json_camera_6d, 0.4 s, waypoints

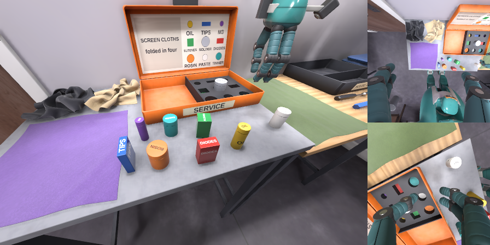R 191 -131 311, 0 74 68, -11 67 -73, 42, tips 0 -30 146, 12 29 147, -12 29 147. L -240 -341 16, 1 74 67, 97 -18 19, 126, tips 0 75 145, 12 -74 147, -12 -74 147. Base. Head -15 42. Camera 227, 0 -74 -67
{"right": {"position": [0.191, -0.131, 0.311], "rotation": [0.994, 0.073, -0.077, -0.106, 0.674, -0.731], "gripper": 0.042, "thumb": [0.000, -0.030, 0.146], "index": [0.012, 0.029, 0.147], "middle": [-0.012, 0.029, 0.147]}, "left": {"position": [-0.240, -0.341, 0.016], "rotation": [-0.258, -0.645, 0.719, 0.966, -0.176, 0.188], "gripper": 0.126, "thumb": [0.000, 0.075, 0.145], "index": [0.012, -0.074, 0.147], "middle": [-0.012, -0.074, 0.147]}, "base": [0.000, 0.000, 0.000], "head": [-0.262, 0.734]}

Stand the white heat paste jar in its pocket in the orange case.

{"right": {"position": [0.240, -0.081, 0.263], "rotation": [0.917, 0.272, -0.291, -0.399, 0.616, -0.679], "gripper": 0.042, "thumb": [0.000, -0.030, 0.146], "index": [0.012, 0.029, 0.147], "middle": [-0.012, 0.029, 0.147]}, "left": {"position": [-0.240, -0.341, 0.016], "rotation": [-0.258, -0.646, 0.719, 0.966, -0.175, 0.189], "gripper": 0.126, "thumb": [0.000, 0.075, 0.145], "index": [0.012, -0.074, 0.147], "middle": [-0.012, -0.074, 0.147]}, "base": [0.000, 0.000, 0.000], "head": [-0.262, 0.734]}
